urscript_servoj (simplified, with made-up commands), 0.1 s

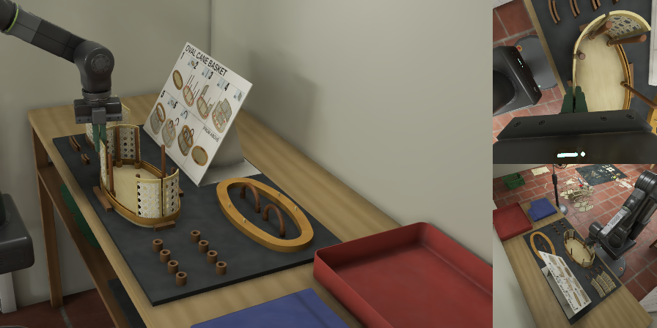R joints -6 10 111 0 58 -72, 373 -34 130, 0 0 -100, 98 -22 0, 2. Torso joints 372. Base. Camera -58 -1510 824, 45 78 -44, 87 -49 4
servoj([-0.0997, 0.1777, 1.9430, 0.0033, 1.0187, -1.2494])
rq_move(249)
set_torso([0.372])
set_base([0.000, 0.000, 0.0000])

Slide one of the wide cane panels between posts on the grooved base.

servoj([-0.0995, 0.1876, 1.9508, 0.0033, 1.0004, -1.2496])
rq_move(255)
